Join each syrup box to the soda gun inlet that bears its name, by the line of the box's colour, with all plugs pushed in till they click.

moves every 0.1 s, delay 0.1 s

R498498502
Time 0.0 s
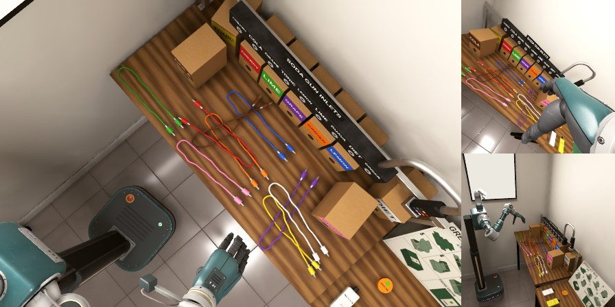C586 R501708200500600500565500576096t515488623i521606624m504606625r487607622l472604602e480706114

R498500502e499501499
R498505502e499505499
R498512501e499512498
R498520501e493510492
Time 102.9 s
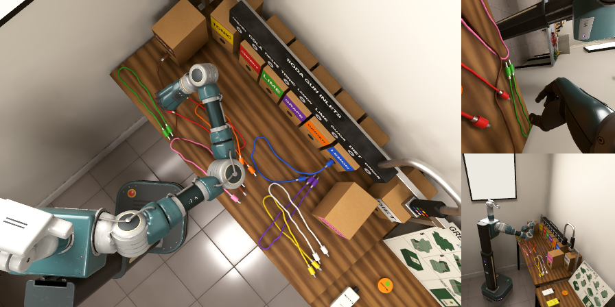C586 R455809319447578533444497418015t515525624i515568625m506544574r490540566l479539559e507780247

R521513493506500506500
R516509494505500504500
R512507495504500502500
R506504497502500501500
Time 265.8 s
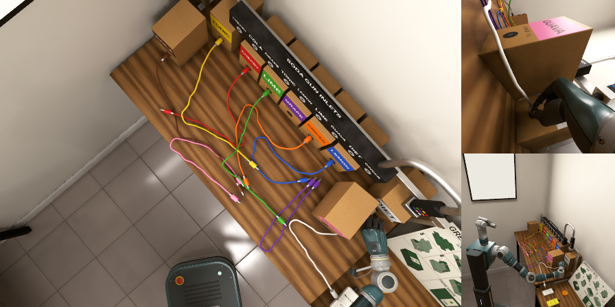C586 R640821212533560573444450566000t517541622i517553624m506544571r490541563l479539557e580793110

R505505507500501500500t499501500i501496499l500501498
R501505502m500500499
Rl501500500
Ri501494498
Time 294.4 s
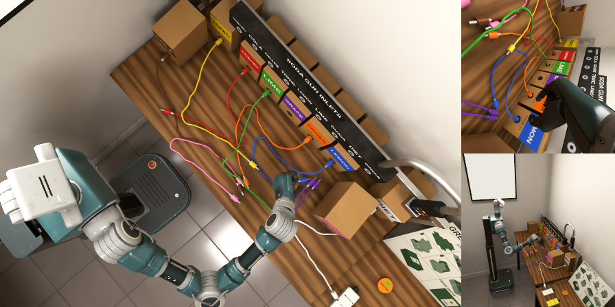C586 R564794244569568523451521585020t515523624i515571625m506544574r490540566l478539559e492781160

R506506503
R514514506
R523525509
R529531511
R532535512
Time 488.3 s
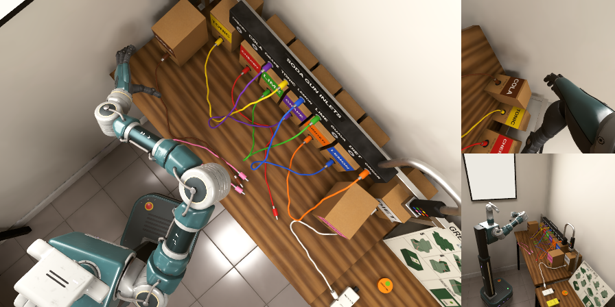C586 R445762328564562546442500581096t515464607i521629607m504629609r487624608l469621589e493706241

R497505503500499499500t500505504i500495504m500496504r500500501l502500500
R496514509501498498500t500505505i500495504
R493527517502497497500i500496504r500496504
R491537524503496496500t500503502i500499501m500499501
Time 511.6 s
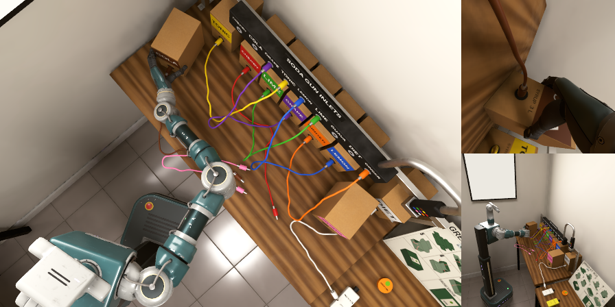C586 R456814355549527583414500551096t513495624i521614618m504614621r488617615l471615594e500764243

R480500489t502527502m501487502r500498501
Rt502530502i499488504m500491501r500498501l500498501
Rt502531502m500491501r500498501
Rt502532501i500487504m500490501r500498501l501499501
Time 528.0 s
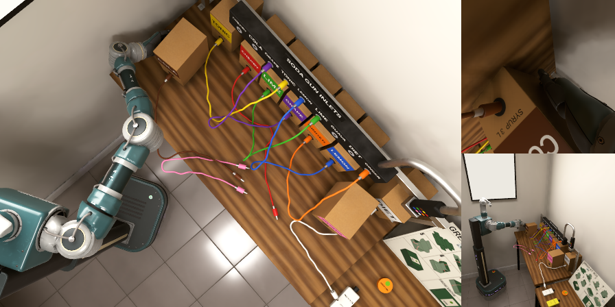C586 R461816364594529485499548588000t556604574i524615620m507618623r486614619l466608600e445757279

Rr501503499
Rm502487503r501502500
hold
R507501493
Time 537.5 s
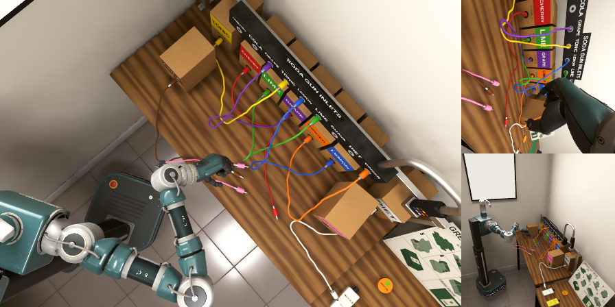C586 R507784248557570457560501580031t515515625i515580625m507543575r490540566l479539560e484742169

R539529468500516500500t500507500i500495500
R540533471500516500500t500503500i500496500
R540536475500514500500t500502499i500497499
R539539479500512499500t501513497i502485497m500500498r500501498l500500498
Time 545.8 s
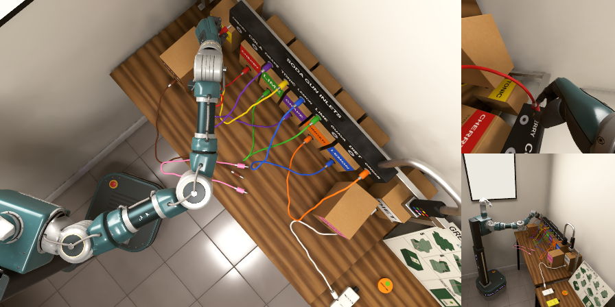C586 R503759358555569547435500576004t515534624i516559625m506545563r490543556l478542551e484737239

hold
hold
Rt506536482
hold
R498499499
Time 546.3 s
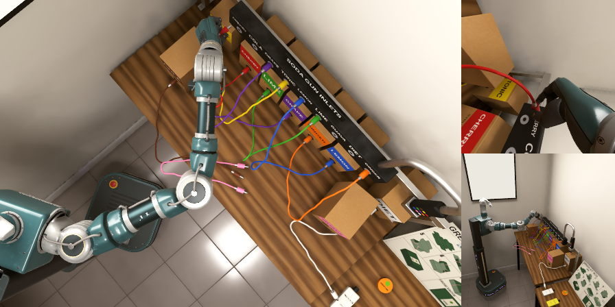C586 R503759358555569547435500576004t515534624i516559625m506545563r490543556l478542551e484737239

hold
R501504499500499501500
R507513498499498502500
R513520498498497502500
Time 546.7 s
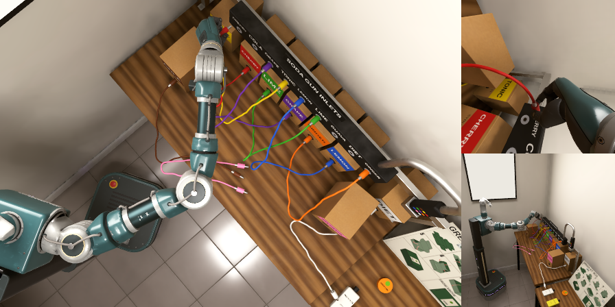C586 R504760358554570547434500575004t515534624i516559625m506545563r490543556l478542551e484738239

R516521499498497502500
R513517502499498502500
R508509506
R505502506
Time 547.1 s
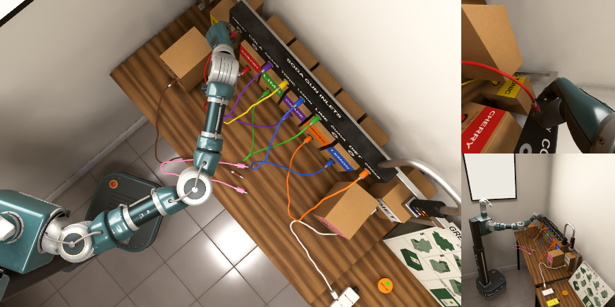C586 R510768359550573547432500573004t515534624i516559625m506545563r490543556l478542551e483742241

R504497504
R504497501
R504499502
R505502503
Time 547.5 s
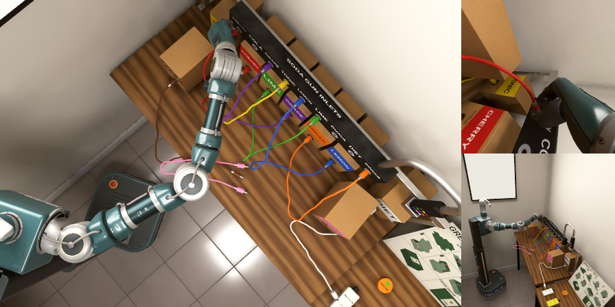C586 R511768360550573547432500573004t517534624i516559625m506545563r490543556l478542551e481742245

R506503504
R506502503t502535483
hold
R504500500t498534483
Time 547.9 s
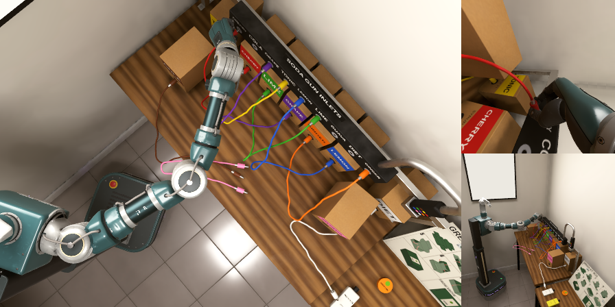C586 R512769361550573547432500573003t522534624i516559625m506545563r490543556l478542551e480742247

R505499499
hold
Rt496534484i507466482
hold
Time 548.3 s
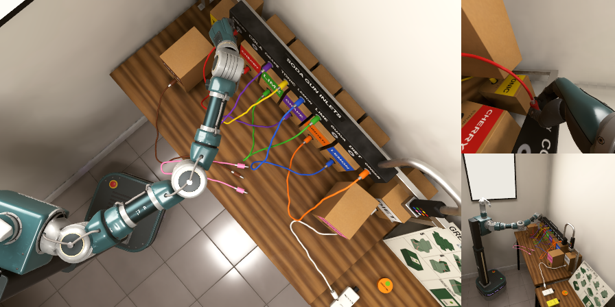C586 R512768361550573547431500573003t521535624i516560625m506545563r490543556l478542551e480742247

hold
hold
hold
hold
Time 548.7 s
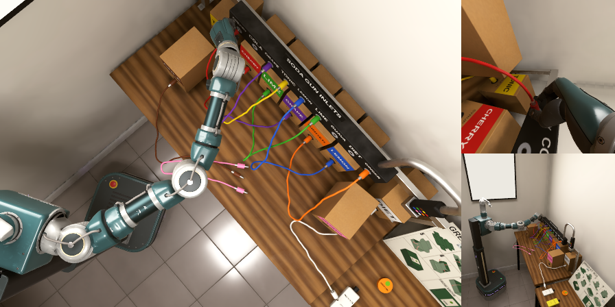C586 R513768361550573547432500573003t519534624i516560625m506545563r490543556l478542551e480742247

R500499499t497528487i506471486
R498499498t498511496i502488496
R498499498t501500500i500501500
R497499496t501499500
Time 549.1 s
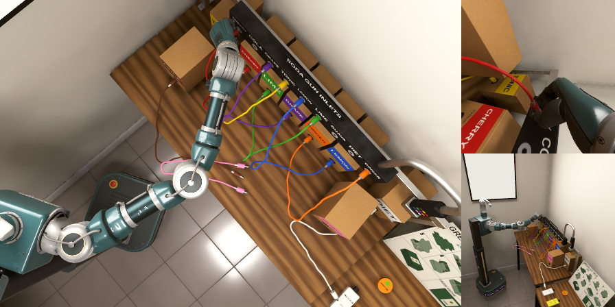C586 R512768361550573547432500573005t518533624i516560625m506545563r490543556l478542551e480742246

R491500492t501499500i500502500
R486501489t501498500i500501500
R488500490t500495500i500504500m500500501r500499501l500500501
Rt498495500m500498504r500498504l500499504
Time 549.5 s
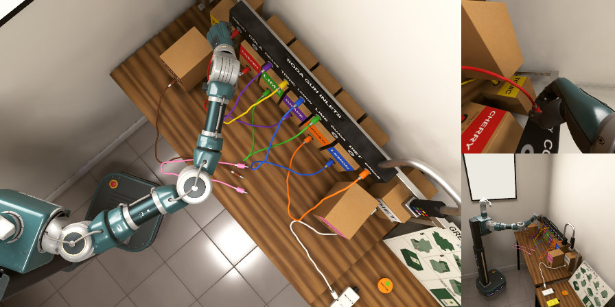C586 R509769358551572547432500573009t519530624i516564626m506545563r490543556l478542551e483743241

R497500499t497497500m500499504l500499503
R497500500t497499500m500499507r500498506l501498505e500496502
Rt498500500m500500505r500500504l500499503
Rt498500500m500500503r500500504l500500503
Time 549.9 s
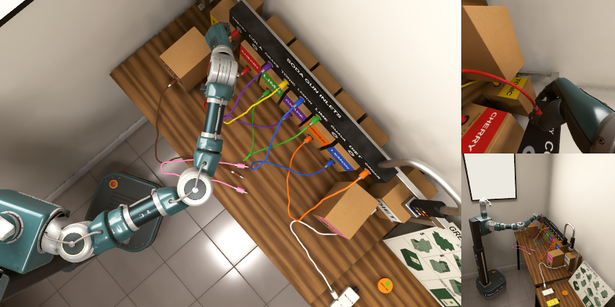C586 R509769358550573547432500573013t516527624i515567626m506543569r490541561l478540556e483742241

Rm500500502r500500502l500500502
Rm500500502r500500502
Rm500500502r500500502l501500501
Rm500500502l501500501
Rm500500502r500499501
hold
Rl500499501
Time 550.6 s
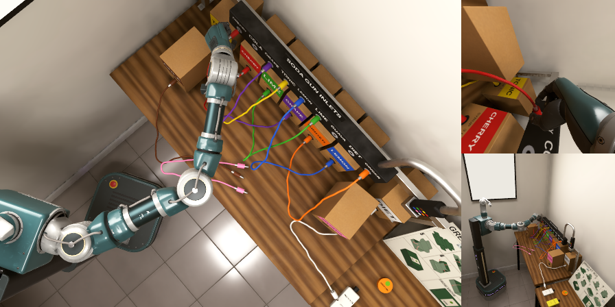C586 R509769358550573547432500573013t515527624i515567626m506543574r490540566l479540559e483741241

hold
R498498498
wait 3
Rt500503500i500496500
Rt500505500i500494500
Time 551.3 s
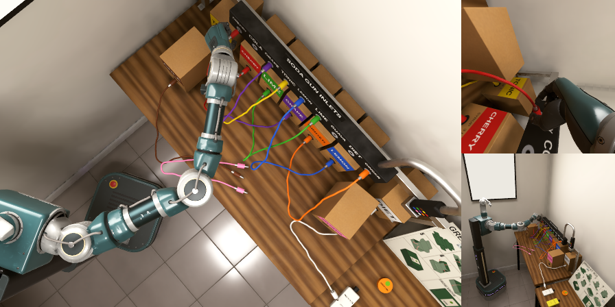C586 R509769358550572547432500573013t515527624i515567626m506543574r490540566l479539560e484741240

Ri500494500
Rt500504500i500493500
Rt500504500i501493500
Rt500504500i501493500
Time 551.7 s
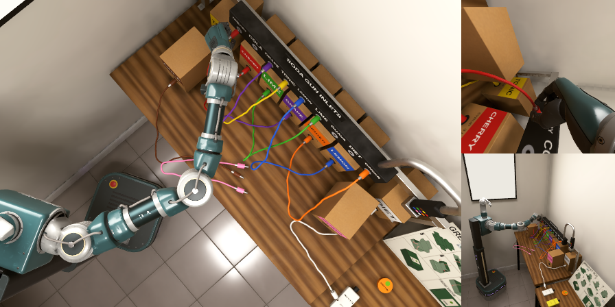C586 R509769358550572547432500573004t515532624i516559626m506543574r490540566l479539560e484741240

Rt500504500i500498499
Rt500508498i501489496
Rt502525490i505473487m500500497r500501498l501501498
Rt505539479i509460475r500500497
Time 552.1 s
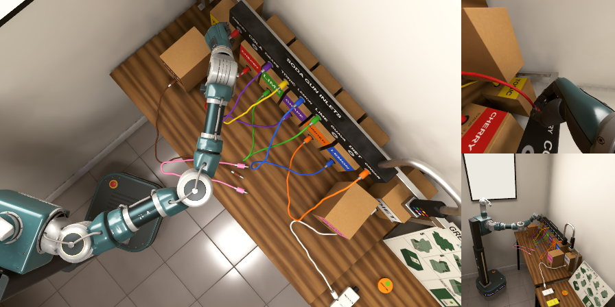C586 R509769358550572547432500573000t515535625i516556626m506543574r490540566l479539560e484741240

Rt506540477i510458473m500500497r500500497l501500497
R499498500t504533483i507465480m500500497r500500497l501500497
R501497502t503525489i506471486m500500497r500500497
R505498504t503523490i506471487m500500497r500500497l500500498
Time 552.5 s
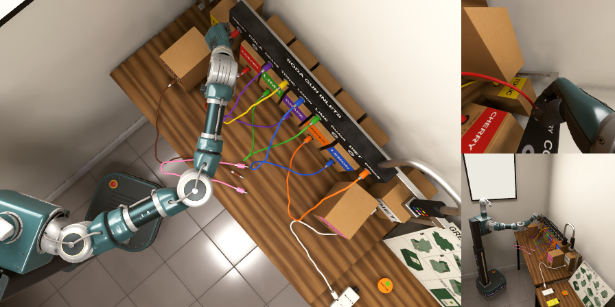C586 R509769358550573547432500573000t515537624i516555626m506543570r490540562l479539556e483741241

R509499505t503529487i506467483m500500497r500500497l500500498
R513501505t503535482i508462478m500500497l500500498
R517501507t503540478i509458473m500500497r500501497l500501498
R518502507t504544474i510455468m500500497l500501498
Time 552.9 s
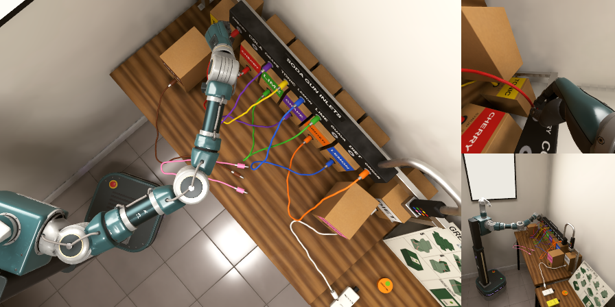C586 R509768359549573547431500573000t519536624i517553626m506543566r491540559l479540553e481741245

R519503508t504547469i511452463m500501498
R520505508t504548467i512450460r499501499l500501499
R521506508m500501499l500501499
R521506507m500501499r499501499
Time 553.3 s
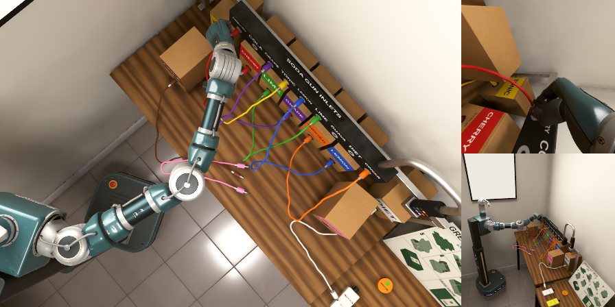C586 R510767359548574547430500572000t520538623i517555626m506544564r490541557l479541552e480741247

hold
hold
R520506508t503544469i511446459r500502499
hold
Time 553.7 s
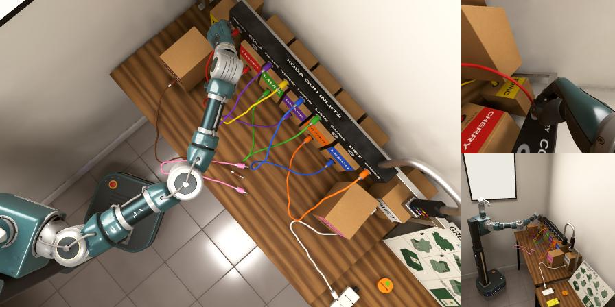C586 R510767359548574548430500571000t520541622i517557627m506545563r490542556l478541551e480741247

hold
R507505503t502539474i508449464m500500501r500500501
R495504498t499519491i504469484m500499505r500500503l500499501
R494504498t497493501i499499497m500499506r500499505l501498505
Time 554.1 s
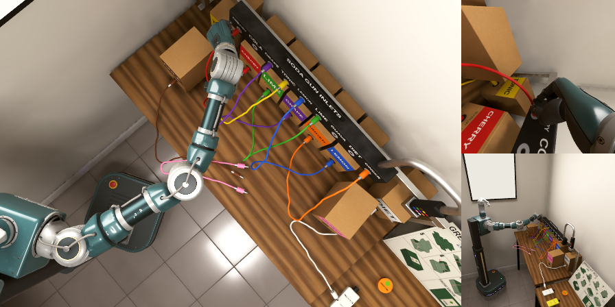C586 R510767359549573547431500572000t519542622i517558627m506545563r490543556l478541551e482741244

R495502498t497484502i498511499m500498508r500498505l501498508
R495494498t497483502i498517500m500499506r500499504
R492484497t498483501i498516500m500500505
R485473496t499492500i499505500r500500502
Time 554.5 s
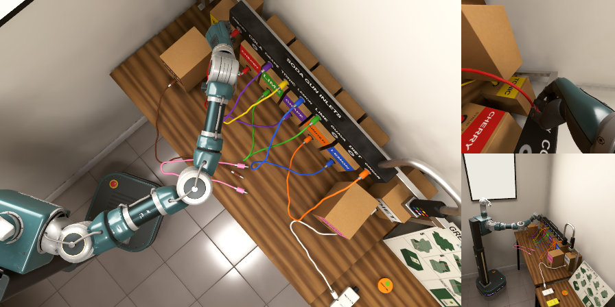C586 R509767359550573547432500573010t516529624i516565625m506543572r490541562l479539558e483741242

R480471495t500499500i500499500r500500502l500500501e501484498
R480477496t500503501r500500502e500487498
R485484498
R491493499r500499501
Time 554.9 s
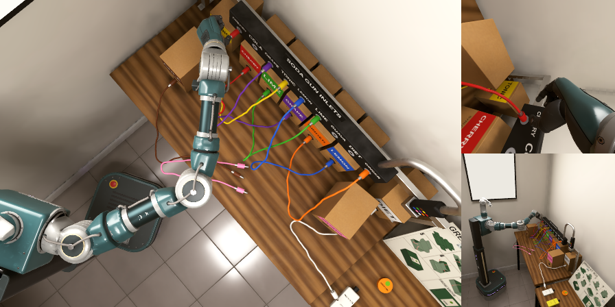C586 R502757358550572547432500573018t515523625i515569625m506544574r490542564l479539560e483735240

Rr500499501
R497499499t500501499
Rr500499501
hold
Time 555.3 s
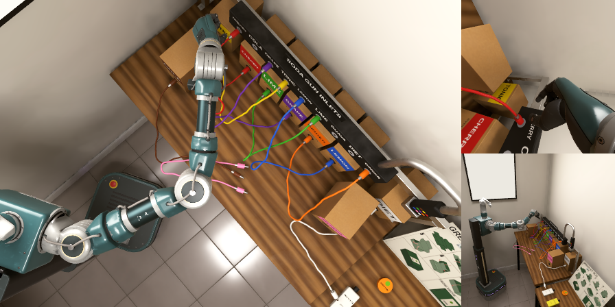C586 R501756358550572547432500573016t515525624i515569625m506544574r490540566l479539560e483735240

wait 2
R506507499500501499500
R513515498501502498500t501512497i501488497m500500499r500500499l500500499
R518522498502503497500t500501500i500499500m500500501r500501500l501500500
R516523498502503498500t501507499i501493499m499500500
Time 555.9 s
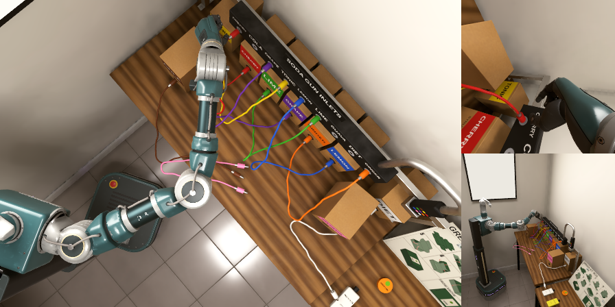C586 R503758358552572547433500574012t515528624i515566624m506544574r490540566l479539560e484736240

R511521499t503523492i504478492m500500498r500500498l500500498
R504517500501500499500t500501500i500498500m499500500r500499500l499500500
R500510500t499491503i498509503m500500501r500500501l500500501
hold
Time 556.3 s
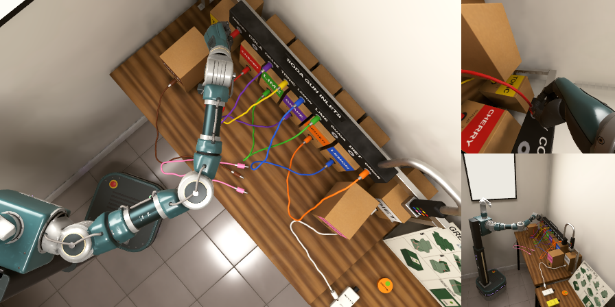C586 R509767358554570547435500576000t517541621i518553622m506544573r490540565l478539558e484741239

Rt499492502i498507502l501500500
Rt500497500i499502500
Rt500499500
Rt500502500i500499500
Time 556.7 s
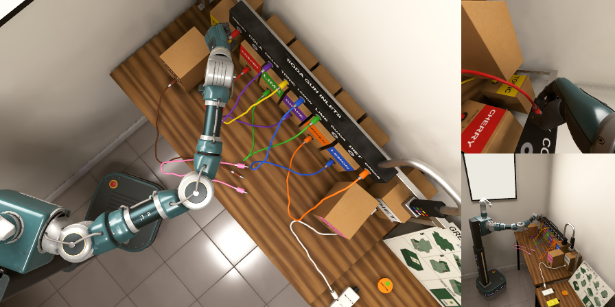C586 R509768358554569547434500576012t515528624i515565625m506544574r490540566l479539560e484741239

R497499500t500506500i500495500
hold
Rt500505500i501494500
Rt500504500i501495500
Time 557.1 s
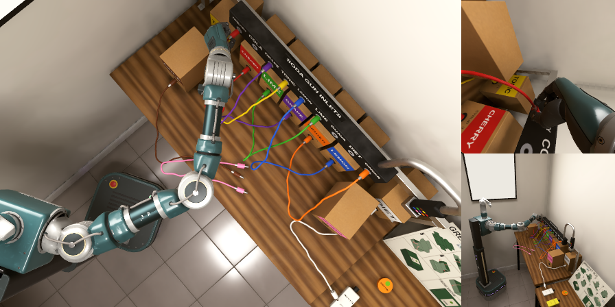C586 R509768358554569547434500575004t515533624i515561625m506544574r490540566l479539560e484741239

Rt500504500i501495500
Rt500503500i500495500
R501499501t501512496i502488496m500500499r500500499
R506500504t504531485i506470483m500500497r500500497l500500498
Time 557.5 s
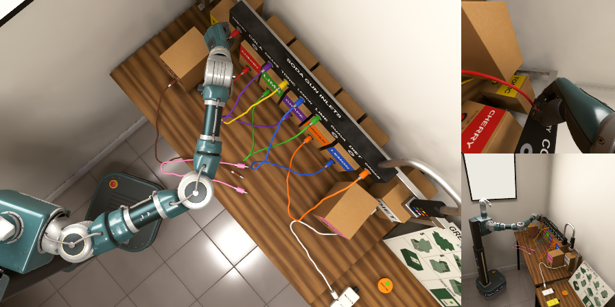C586 R509768358554569547434500575000t515535625i516557626m506544574r490540566l479539560e484741239

R511500506t507546470i510457467l500500497
R514501506t507549467i511455464m500500497r500500497
R516502507m500500497r500500497l501501497
R517503507t505546468m500500497r500500497
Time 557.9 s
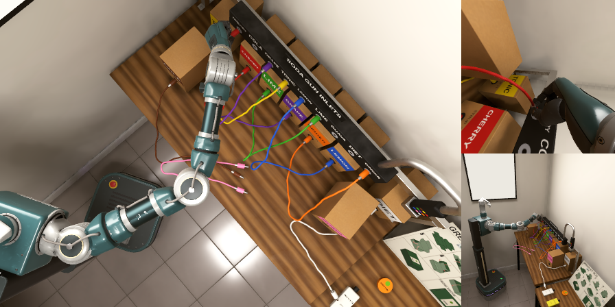C586 R510767359553570547434500575000t518540623i517556625m506544571r490540563l479539557e483742242

R518504509m500500497r500500497l501501498
R519505509m500500497r500500497l500500498
R520505509
Rt504542470i510451465m500500497r500501497l500500498
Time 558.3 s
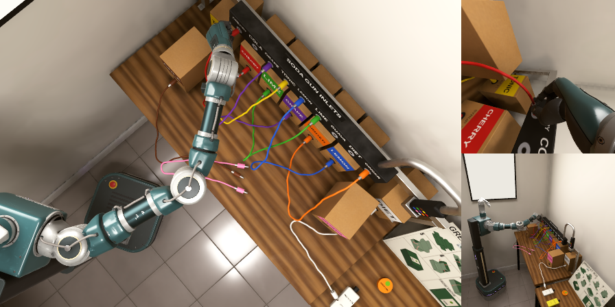C586 R510767359552571548433500574000t519542622i517559624m506544567r490540559l479540553e481742244

R519504509
Rm500500497l500501498
hold
Rm500501498r499501499l500501499
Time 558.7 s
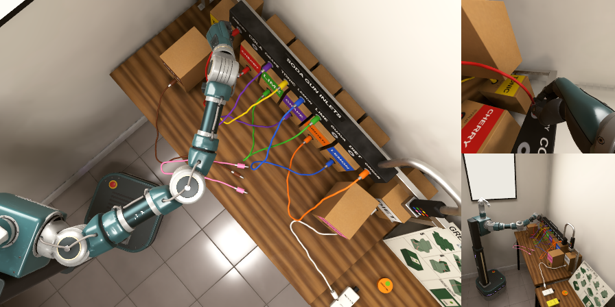C586 R510767359552571548433500574000t520542622i518559624m506544564r490541557l479541552e481742245

hold
R517505508t504541471i508452466m500501500
R505504503t501528483i505464480m500500503r500500502l500499501
R494503498t497503498i501489496m500498507r500499506l501499503e509494481
R493503498t495485502i498508501m500499507l501498507e508496486
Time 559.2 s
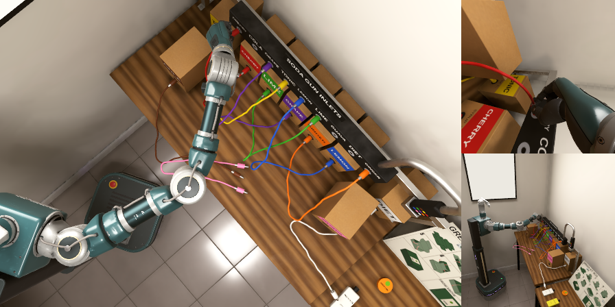C586 R510767359553570548433500574000t520542622i518559624m506545563r490542557l478541551e482742244

R494499497t496485502i497512501
R494490497t496484501i497514501m500500502r500500502
R490480496t498490501i498507501m500500502r500500502l500500502
R484472495t500498500i500501500m500500502r500500502l500500502
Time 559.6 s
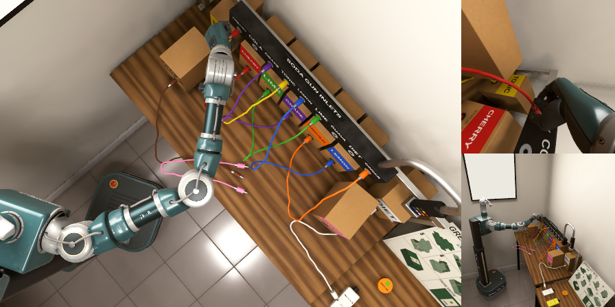C586 R509766359554570547434500575018t515524624i515570625m506544571r490541563l479539558e484740239

R480472496t500502500i500498500m500500502r500500502
R481478498m500500502
R486486499t500502500m500500502r500499501
R492494499
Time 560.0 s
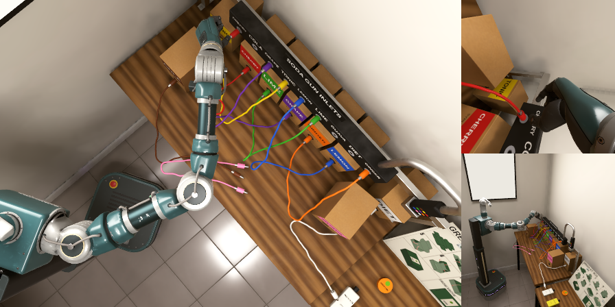C586 R503757358554569547434500576017t515524624i515569625m506543573r490541565l479539560e484737239

R496497499
R498498499
R498498499
hold
hold
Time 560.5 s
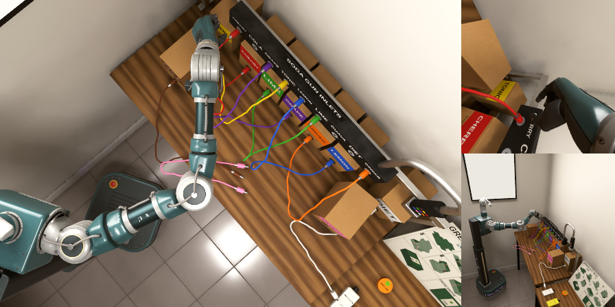C586 R501755358554569547434500576016t515525624i515569625m506543574r490540566l479539560e484736239

hold
R506507498t500503500i500497500
R513515498t501511498i501489498m500500499l500500499
R518522498t500501500i500498500m500500501l501500500e500509499
R516523499t501510497i502490497m500501500l500500499e500507502
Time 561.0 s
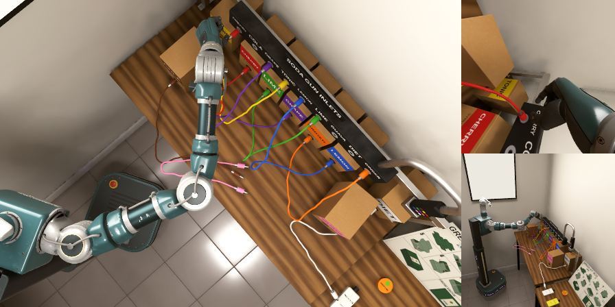C586 R505759357554569547434500576007t515531624i516563625m506543573r490540566l479539559e484737238

R510520500t500496501i500504501m500500501l500500501e499509501
R503516501i499503501
R500511500
R499502500
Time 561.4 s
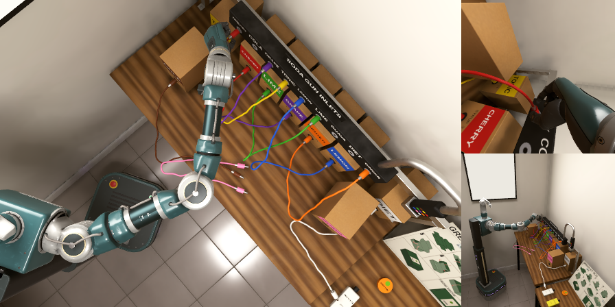C586 R509768358554569547434500575011t515529624i515565625m506543574r490540566l478539560e484741239

hold
hold
Rt500503500i500497500
Rt500506500i501495500
Ri501495500
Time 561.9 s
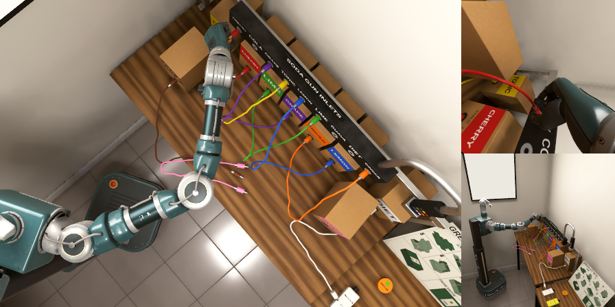C586 R509768358554569547434500575009t515529624i515564626m506543574r490540566l478539560e484741239

Rt500505500i501494500
Rt499504500i500495500
Rt499504500i500495500
Rt500502500i500499500
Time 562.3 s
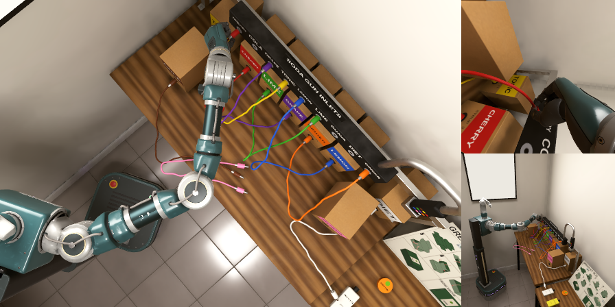C586 R509768358554569547434500575001t515535625i516558626m506543574r490540566l478539560e484741239

Rt502519493i503480492m500500498r500500499l501500498
Rt505537480i508463478m500500497r500500497l501500497
R498499499t508548467i512454464m500500497
Rt507543473i510457470m500500497r500500497l501500497
Rt506534481i508464477m500500497r500500497
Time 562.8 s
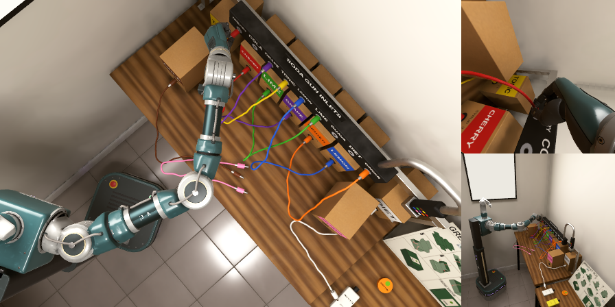C586 R509768358554569547434500575000t514540623i516555625m506543572r490540563l479539558e484741239

R499501500t506527487i507468483m500500497l501500498
R504502502t504522490i505473487m500500497r500500497l500500498
R512504505t505514494i504480491m500500497r500501498
R517505506t504510497i503485494m500501498l500501499
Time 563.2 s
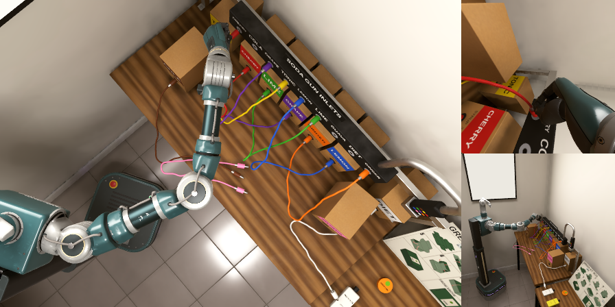C586 R509767358554569548434500575000t513545621i517552625m507543568r490540560l479539554e484741240

R519507507t502505499i502488495m500501500r500502500l500501500
R518511507t502501500i500493497m500500502r500501502l500501501
R516512504i497494498m500500503l500500502
R513512501t503502500m500499503r500500503
